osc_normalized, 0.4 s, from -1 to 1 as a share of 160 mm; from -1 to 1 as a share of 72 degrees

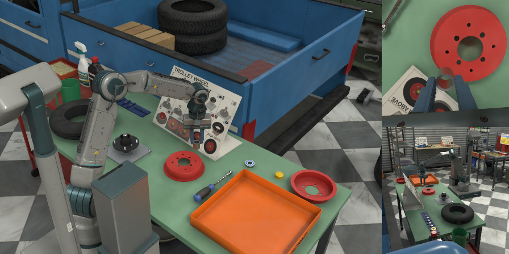R 7 -516 1000, -1 0 -100, 71 71 -1, 28. Base. Camera -786 462 1939, 53 -63 -57, -76 -65 1

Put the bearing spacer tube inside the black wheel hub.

[0.639, 0.348, 0.116, 0.000, 0.000, 0.000, 0.57, 0.000, 0.000, 0.000]
